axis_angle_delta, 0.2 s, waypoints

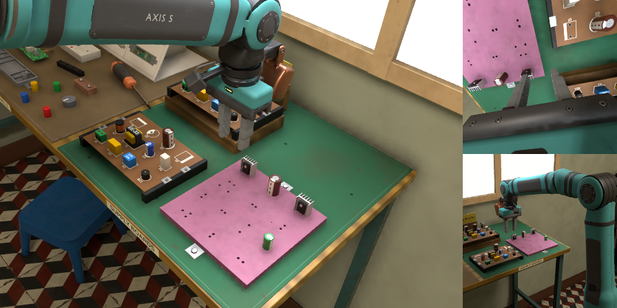R 685 31 77, 0 1 -100, -3 100 1, 39. Camera 219 -410 561, 56 53 -63, 73 -68 7

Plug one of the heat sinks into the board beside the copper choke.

position: 1.4 -3.0 -1.8; rotation: -0.96 -0.28 0.00 0.4
